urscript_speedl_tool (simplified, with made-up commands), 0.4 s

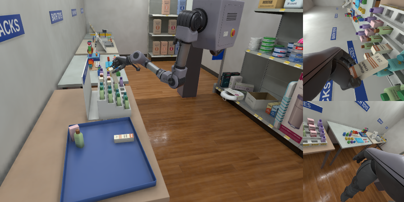R 250 274 1677, 0 100 0, -71 0 71, 96, tips 15 -12 123, 26 105 124, 5 106 125, -16 106 122, -40 102 103. L -268 412 1319, -78 55 -30, 43 11 -90, 36, tips 15 -19 124, 23 -70 126, 5 -70 126, -12 -42 56, -28 -40 51. Base. Camera 742, 1 44 90, 100 -3 0

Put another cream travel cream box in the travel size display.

right: speedl(in_tool([0.000, 0.000, 0.000, 0.00, 0.00, 0.00]), a=5)
right: rq_move(0)
right: set_thumb([0.000, 0.000, 0.000])
right: set_index([0.000, 0.000, 0.000])
right: set_middle([0.000, 0.000, 0.000])
right: set_ring([0.000, 0.000, 0.000])
right: set_little([0.000, 0.000, 0.000])
left: speedl(in_tool([0.103, -0.176, -0.043, 0.21, -0.66, 0.29]), a=5)
left: rq_move(198)
left: set_thumb([0.000, 0.000, 0.000])
left: set_index([0.000, 0.000, 0.000])
left: set_middle([0.000, 0.000, 0.000])
left: set_ring([0.000, 0.000, 0.000])
left: set_little([0.000, 0.000, 0.000])
set_base([0.000, 0.000, 0.000])
